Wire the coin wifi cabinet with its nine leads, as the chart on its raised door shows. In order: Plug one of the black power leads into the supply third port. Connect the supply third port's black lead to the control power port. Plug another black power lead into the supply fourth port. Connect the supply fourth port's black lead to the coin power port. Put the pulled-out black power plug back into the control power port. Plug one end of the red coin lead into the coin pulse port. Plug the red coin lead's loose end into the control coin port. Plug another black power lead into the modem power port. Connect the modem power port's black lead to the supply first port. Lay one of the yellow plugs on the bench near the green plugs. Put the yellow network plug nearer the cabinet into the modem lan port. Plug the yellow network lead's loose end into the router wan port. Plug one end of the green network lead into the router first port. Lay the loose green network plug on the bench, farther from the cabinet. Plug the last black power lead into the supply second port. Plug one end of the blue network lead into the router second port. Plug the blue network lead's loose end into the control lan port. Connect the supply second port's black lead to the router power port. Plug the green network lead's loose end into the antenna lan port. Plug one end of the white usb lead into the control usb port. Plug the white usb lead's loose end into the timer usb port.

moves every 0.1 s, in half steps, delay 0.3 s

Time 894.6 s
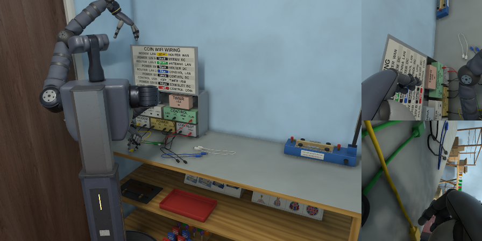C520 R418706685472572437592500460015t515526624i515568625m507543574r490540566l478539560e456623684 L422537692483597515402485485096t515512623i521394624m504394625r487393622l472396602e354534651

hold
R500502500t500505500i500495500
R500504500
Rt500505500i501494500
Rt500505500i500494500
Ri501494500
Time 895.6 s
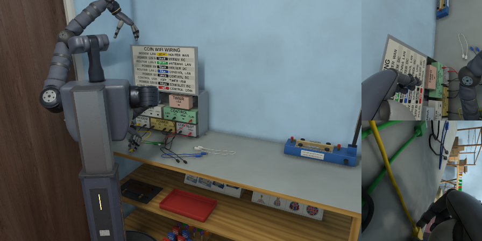C520 R418706685473572437592500460005t515532625i515561626m507543574r490540566l478539560e455623684 L422537692483597515402485485096t515512623i521394624m504394625r487393622l472396602e354534651

R500480500502502501500t503525490m500500497r500500497l501501497
R502464501502506504500t502516494i503484494m500500497r500500497l501501497
R502452501503512508500t501512496i502488496m500500497r500500497
R503450503505522512500t501514495i502487495m500500497r500500497l500500498
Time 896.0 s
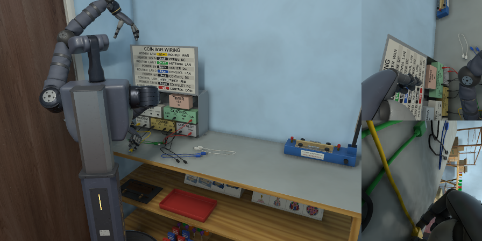C520 R418705685473572437592500460002t515534624i516558625m507543572r490540563l479539558e456622684 L422537692483597515402485485096t515512623i521394624m504394625r487393622l472396602e354534651

R505454504508528518500t502517494i503484494m500500497r500500497l500500498
R503460508510532519500t502520493i503481492m500500497l500500498
R504464511508532518500t503522492i504478491m500500497r500501497l500501498
R502478507505520512500t503520493i504480492m500500497l500501498
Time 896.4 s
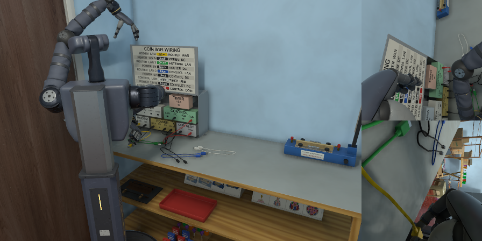C520 R417696685460572444586508450003t515533624i516559625m507544568r490540560l479540555e469614685 L422537692483597515402486485096t515512623i521394624m504394625r487393622l472396602e354534651

R500492503t502517494i503483493m500500497l500501498
Rt502512496i502488496m500501498r499501499
Rl500501499
Ri501488496m500501499r499502499
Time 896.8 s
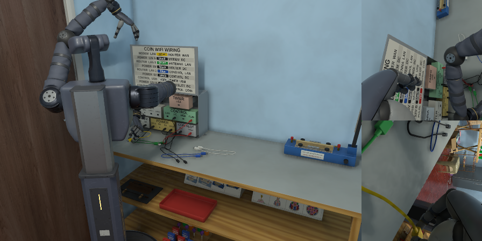C520 R418690688444570456574520436002t515534624i518559626m507544565r491541557l478541552e479611683 L423537692483597515402485485096t515512623i521394624m504394625r487393622l472396602e354534651

hold
hold
R501502498
hold
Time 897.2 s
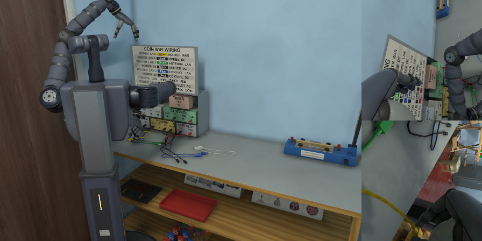C520 R417689688444570456574520436004t515533624i516559626m507545563r490542556l478542551e479611683 L422537692483597515402485485096t515512623i521394624m504394625r487393622l472396602e354534651

hold
hold
R502486507503514508500
R501472514508528515500
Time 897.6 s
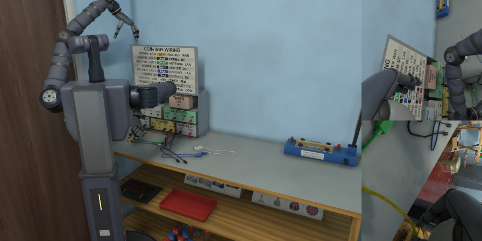C520 R417690688444570456574520436004t515533624i516559626m507545562r490543556l478542551e479611683 L422537692483597515402485485096t515512623i521394624m504394625r487393622l472396602e354534651

R503466518508534518500t502514496i502486495e564480479
R501466520507534517500t502513496i502488495e555482479
R500468521504536517500
R499470523502538515500i502488496
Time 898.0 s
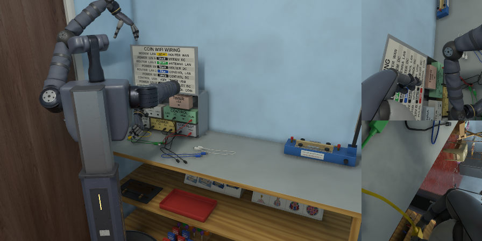C520 R417685690432566469561529426004t515533624i516559626m507545562r490543556l478542551e488608681 L422537692483597515402485485096t515512623i521394624m504394625r487393622l472396602e354534651

R497472524504536514500
R497474524504536514500
R497476524504536517500t502512496
R496478526502536515500
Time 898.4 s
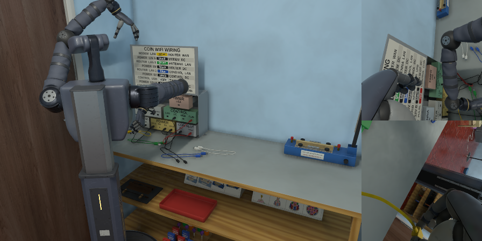C520 R416678696419559491536537414004t515534624i516559625m507545562r490543556l478542551e499607675 L422537692483597515402485485096t515512623i521394624m504394625r487393622l472396602e354533651

R496480529501536514500
R495480530499538513500
R494484532498538511500t502513496i503486495
R494486532496538510500t501512497i502487496
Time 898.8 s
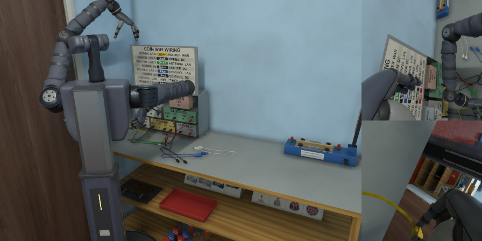C520 R415673703414549515508541409004t516534624i516560625m507545562r490543556l478542551e507608670 L422537692483597515402485485096t515512623i521394624m504394625r487393622l472396602e354533651

R494488532498538511500
R494488534498538511500t502513496i502486495e513504488
R492490533498538511500e512500489
R493492536498538511500t501512496i502487496
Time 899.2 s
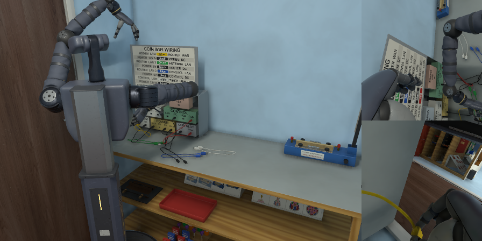C520 R414670711418543538478539410004t516534624i516559626m507545562r490543556l478542551e512609666 L422537692483597515402485485096t515512623i521394624m504394625r487393622l472396602e354533651

R491496535495536512500t501514495i501486495
R491496535492536509500t501517494i502483493
R491496535492538509500t502519493i504480492
R490496536492538509500t502517494i503482493
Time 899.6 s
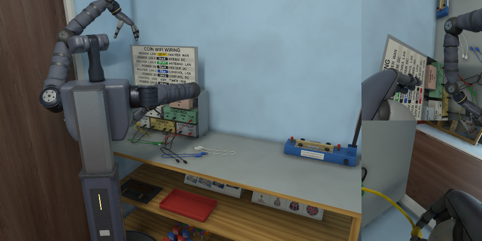C520 R413668719428538558452533419003t516534624i516559626m507545562r490543556l478542551e513610664 L422537692483597515402485485096t515512623i521394624m504394625r487393622l472396602e354533651

R490500536492538509500t502513496i502486495
R490498536492538509500t502516495i502483494
R490498536492536509500t502519493i503481492
R490498539492536509500t502517494i503482493
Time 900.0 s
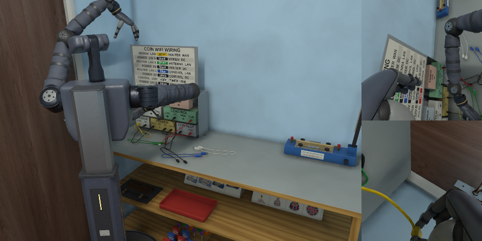C520 R411668728445538574429524434003t516534624i516559625m507545562r490543556l478542551e512610665 L422537692483597515402485485096t515512623i521394624m504394625r487393622l472396602e354533651

R490500539489538509500t501513496i501486495
R490500539489538509500t502516494i503484494
R488498538491536508500t502519493i503481492
R488498538489536506500t502517494i503483494
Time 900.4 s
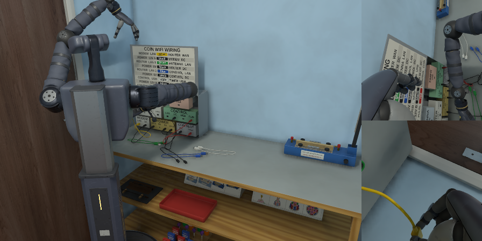C520 R410668737464541584412515455003t516534624i516559626m507545562r490543556l478542551e508609669 L422537692483597515402485485096t515512623i521394624m504394625r487393622l472396602e354533651

R490498539488536508500t502519493i503481492
R491500540488538508500t502522492i502478491
R491500540486538507500t502520493i502480492
R491502540486536507500t503521492i503478491
